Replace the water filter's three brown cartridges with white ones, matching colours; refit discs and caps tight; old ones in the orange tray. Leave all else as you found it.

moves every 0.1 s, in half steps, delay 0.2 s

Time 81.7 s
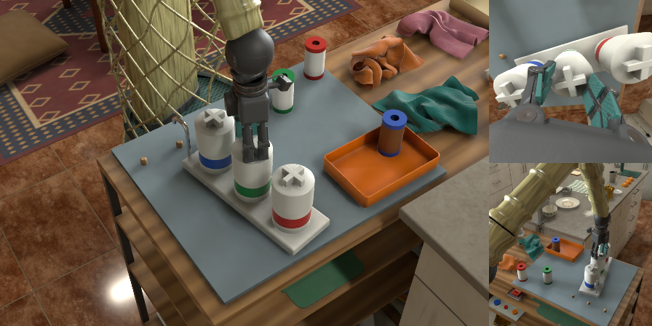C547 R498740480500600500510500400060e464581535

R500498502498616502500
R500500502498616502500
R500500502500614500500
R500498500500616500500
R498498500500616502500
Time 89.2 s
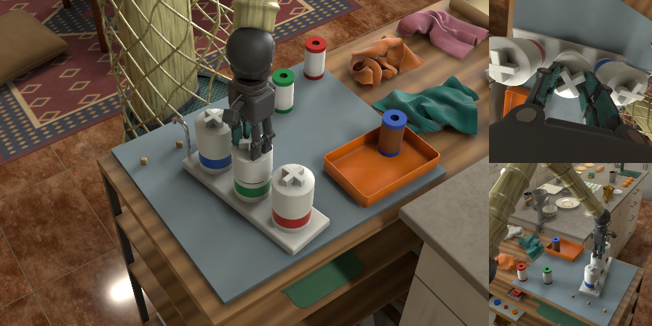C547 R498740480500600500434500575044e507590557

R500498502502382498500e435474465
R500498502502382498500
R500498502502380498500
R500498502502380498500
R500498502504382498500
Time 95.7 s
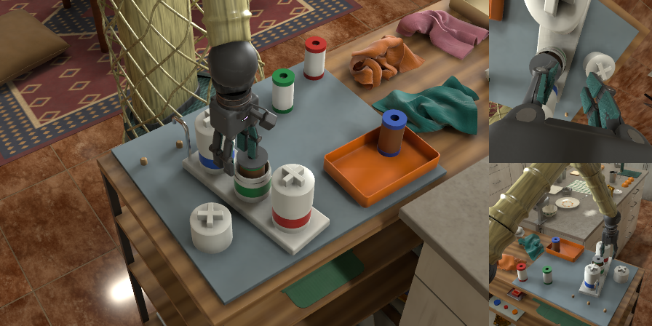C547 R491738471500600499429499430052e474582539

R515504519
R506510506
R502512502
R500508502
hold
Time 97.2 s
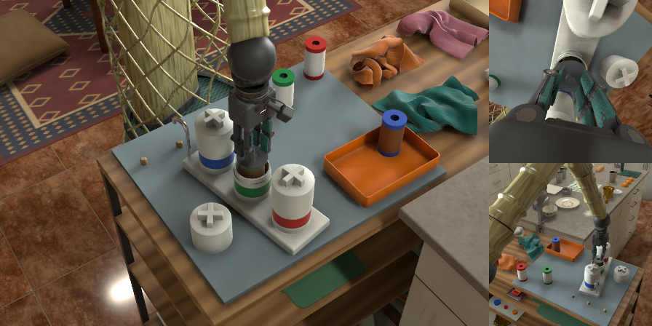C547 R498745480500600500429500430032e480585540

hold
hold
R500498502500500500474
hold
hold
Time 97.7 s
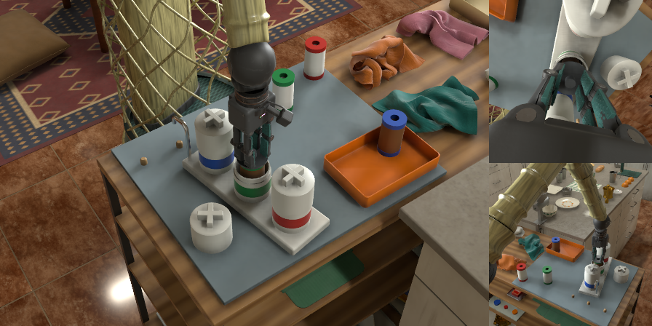C547 R498746480500600500429500430032e480586540

hold
hold
hold
R500486500
R496474500
R482476499
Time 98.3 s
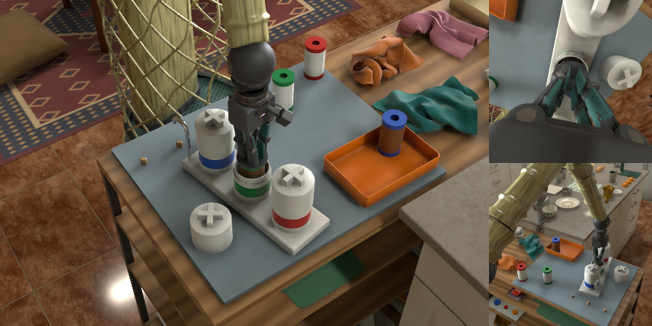C547 R498746480500600500429500430013e480586540

R460488497
R431502491
R409514487
R397526486
R397534486
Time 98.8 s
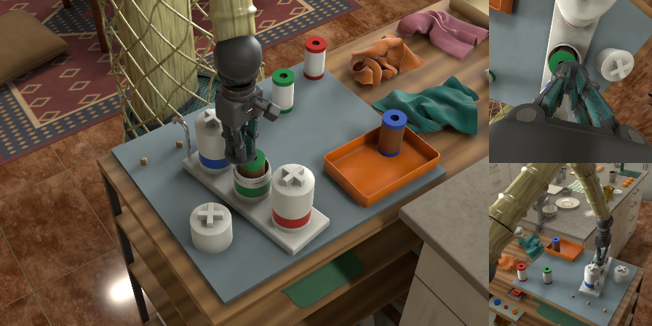C547 R490743479500600500429500430013e473582539

R411548487
R425564490
R444584494
R464594495
R480586496
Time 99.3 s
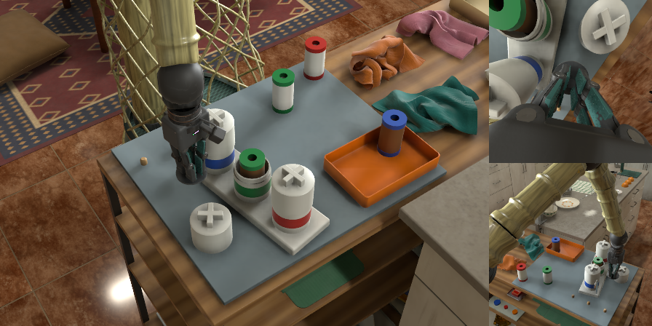C547 R463757475500600500429500430013e454593526

R494564502
R500540504
R500524504
R500510502
hold
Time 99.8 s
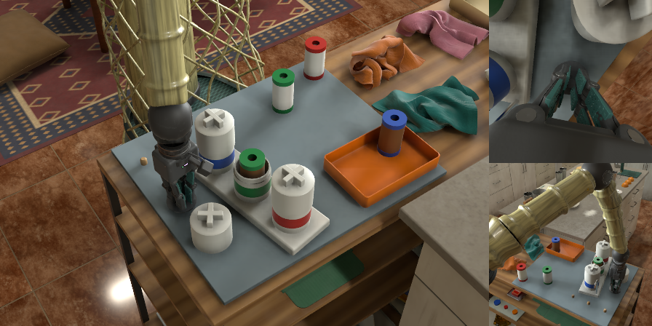C547 R459775474499600500429500430013e453607520

hold
hold
R502500500500500500519
hold
hold
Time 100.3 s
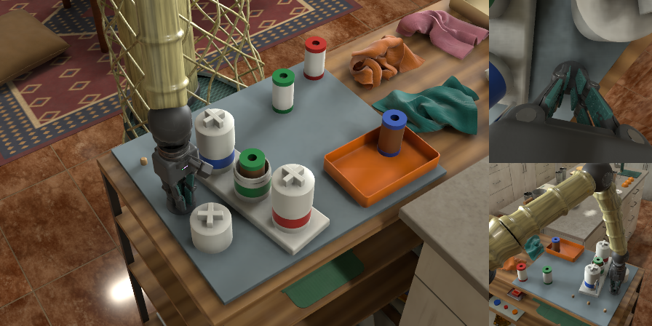C547 R459776474500600500428500430013e453608520

hold
R500488502
R500470502
R506444500500500500517
R512418499
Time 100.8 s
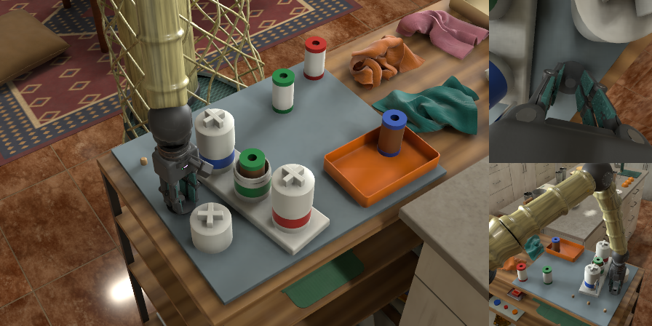C547 R459775474500600500429500430032e453607520

R527404494500500500532e519426536
R545402488e533432539
R565416487500500500515e547448538
R583434489e557464537
R594450501e563474535
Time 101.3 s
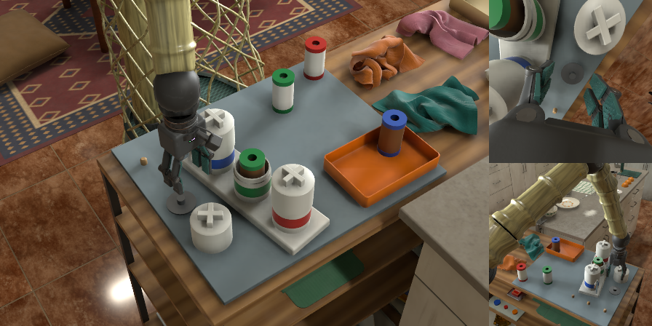C547 R466752472500600500429500430068e456591528

R601460518e567478537
R594470531e565482537
R581482542e557486535
R559492537e540492525
R534504523e523500512
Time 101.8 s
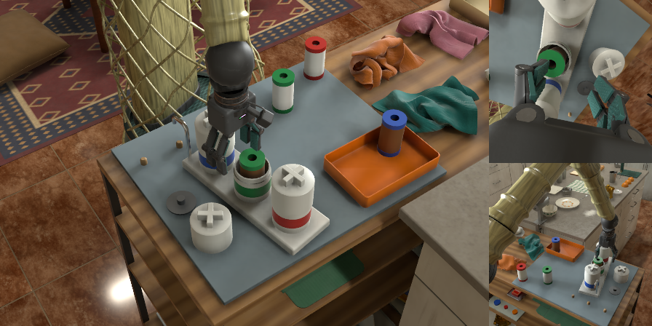C547 R491741476500600500429500430080e473583538

R515512511e510508501
R504512504e502508496
R500508502e498508496
Re498504498
R500500502
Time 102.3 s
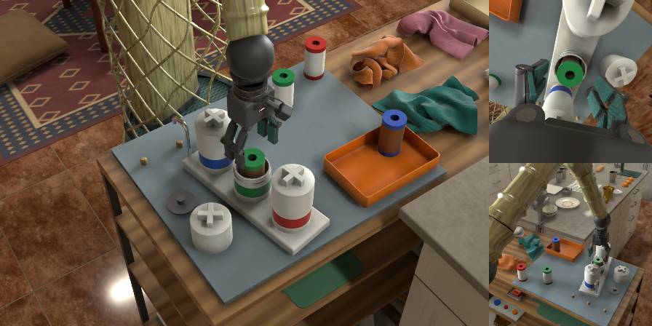C547 R498743480500600500429500430080e479583541

hold
hold
hold
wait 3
R500512500500500502494
R500526500500500502490
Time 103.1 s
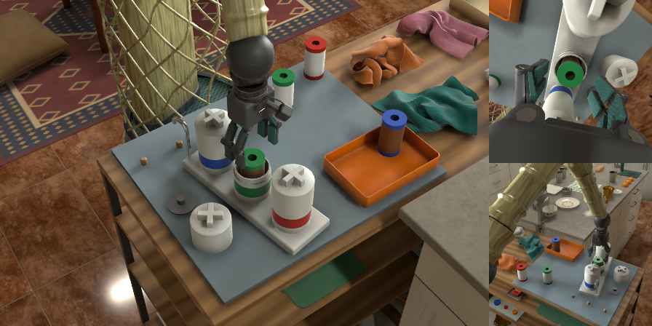C547 R498743480500600500429500430080e479583541

R500538500500500500500
R500540500
R500532500
R502522502
R502510502
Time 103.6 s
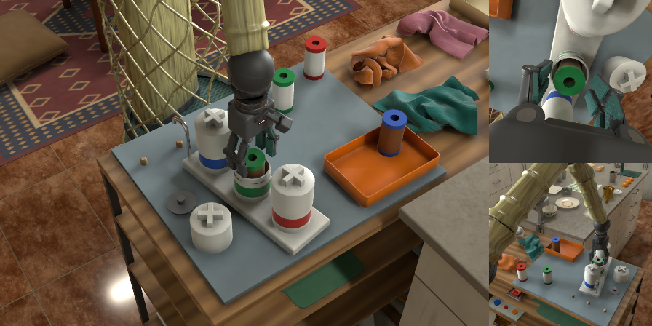C547 R498752480500600500428500430070e481589538

hold
R500498502
R500498502500500500474
hold
hold
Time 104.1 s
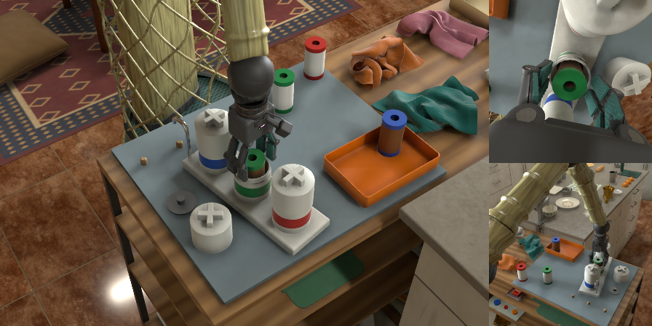C547 R498754480500600500429500430070e481592537

hold
hold
hold
R500480500500500500492
R500458500
R502432502
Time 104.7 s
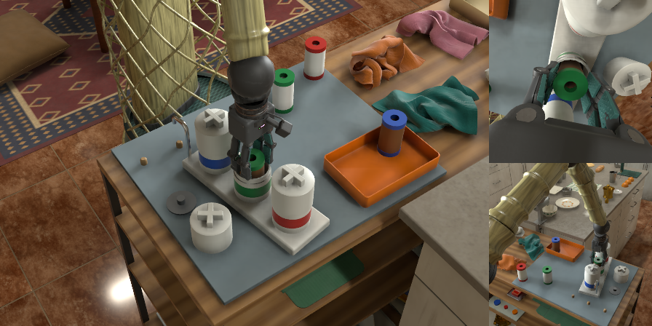C547 R498753480500600500429500430051e481592537

R502418504
R502424502
R504442502
R520466504500504500500
R542484505500508500500
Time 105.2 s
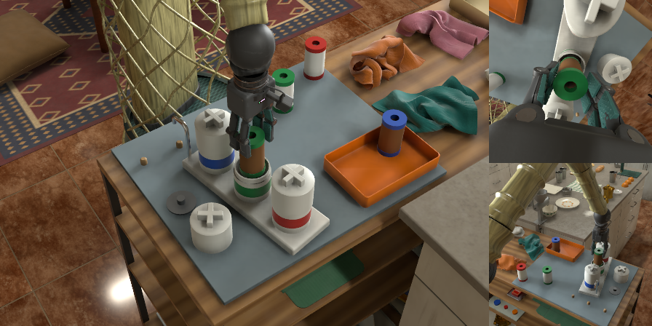C547 R498736480500600500428500430051e478579543

R571498512500514502500
R595504516500518502500
R607508520500520500500
R609510519498522498500
R609512519498522498500
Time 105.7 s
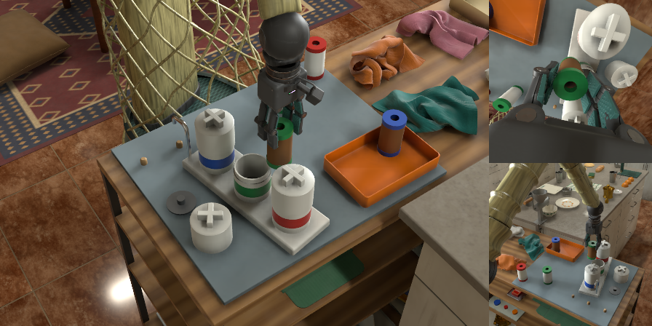C547 R515734483499600500421500439051e489579550

R607514518500520500500
R609514519500522500500
R609514519498522500500
R609516519498522500500
R605518518500520498500
